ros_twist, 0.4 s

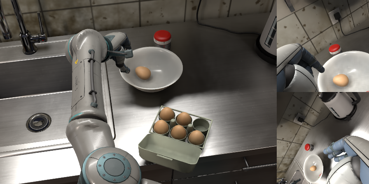R 459 47 409, 48 84 -23, 57 -51 -64, 93, tips 15 -10 122, 21 103 119, 4 105 123, -13 105 119, -28 101 98. L 666 366 159, 14 -32 -94, -93 27 -23, 25, tips 15 -17 122, 15 -78 123, 7 -36 87, -9 -31 78, -18 -32 70. Camera -69 433 802, 68 -9 -72, -15 -99 -3

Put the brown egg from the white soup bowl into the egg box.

right_twist: {linear: {x: 0.000, y: 0.000, z: 0.000}, angular: {x: 0.00, y: 0.00, z: 0.00}}
right_gripper: {position: 0.093}
right_thumb: {thumb_x: 0.000, thumb_y: 0.000, thumb_z: 0.000}
right_index: {index_x: 0.000, index_y: 0.000, index_z: 0.000}
right_middle: {middle_x: 0.000, middle_y: 0.000, middle_z: 0.000}
right_ring: {ring_x: 0.000, ring_y: 0.000, ring_z: 0.000}
right_little: {little_x: 0.000, little_y: 0.000, little_z: 0.000}
left_twist: {linear: {x: 0.119, y: -0.041, z: -0.075}, angular: {x: 0.49, y: -0.10, z: -0.50}}
left_gripper: {position: 0.025}
left_thumb: {thumb_x: 0.000, thumb_y: 0.000, thumb_z: 0.000}
left_index: {index_x: 0.000, index_y: 0.000, index_z: 0.000}
left_middle: {middle_x: 0.000, middle_y: 0.000, middle_z: 0.000}
left_ring: {ring_x: 0.000, ring_y: 0.000, ring_z: 0.000}
left_little: {little_x: 0.000, little_y: 0.000, little_z: 0.000}
